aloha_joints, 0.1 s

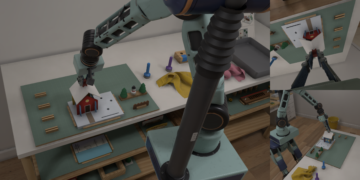R joints -65 17 -14 119 -31 28 66, 399 341 178, 44 7 -89, -19 98 -1, 17. Torso joints 342. Base. Camera -451 427 884, 71 -26 -66, -27 -96 8
[-1.131, 0.289, -0.241, 2.080, -0.534, 0.491, 1.156, 0.12, 0.342, 0.000, 0.000, 0.000]

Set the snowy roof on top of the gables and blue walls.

[-1.135, 0.303, -0.245, 2.082, -0.534, 0.480, 1.179, 0.08, 0.342, 0.000, 0.000, 0.000]
